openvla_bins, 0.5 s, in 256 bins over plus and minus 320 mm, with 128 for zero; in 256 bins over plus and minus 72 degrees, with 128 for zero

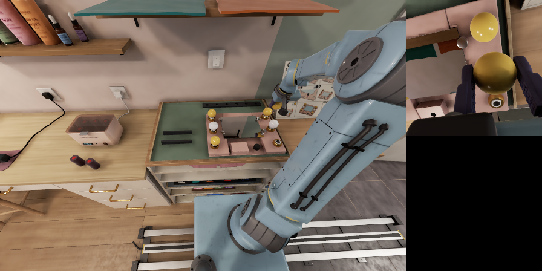R 329 -145 647, -1 36 93, 100 -3 3, 42. Base. Camera 575, 0 -62 -79

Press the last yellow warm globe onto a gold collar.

129 173 109 128 128 128 114 128 128 128
